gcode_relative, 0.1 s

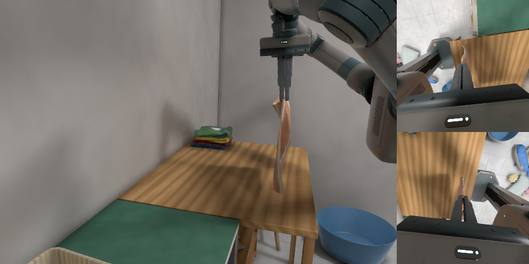R 424 -215 1149, -7 10 -99, -100 -1 7, 6. L 421 212 1150, -7 -11 -99, 100 0 -7, 2. Base. Camera 403 1108 1254, 29 -93 -24, -95 -30 1

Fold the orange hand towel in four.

T1 G91 G1 X-1.0 Y-2.2 Z-1.1 A0.0 B0.0 C0.0 S4.3
T2 G91 G1 X-0.1 Y1.7 Z-1.1 A0.0 B0.0 C0.0 S0.0
